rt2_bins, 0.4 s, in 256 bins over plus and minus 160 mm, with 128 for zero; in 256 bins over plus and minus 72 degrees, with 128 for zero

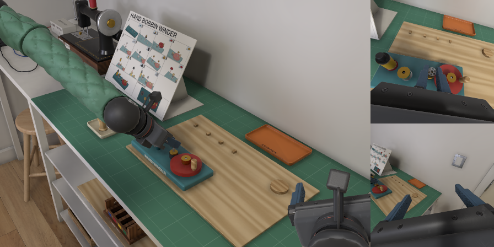R 627 -396 300, 89 42 -17, 45 -79 43, 110. L 718 98 87, 72 -10 -69, -13 -99 0, 19. Camera 129 -547 716, 59 60 -54, 71 -70 1

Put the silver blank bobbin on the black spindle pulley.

0 128 128 128 128 128 128 0 128 128 123 128 128 128 233
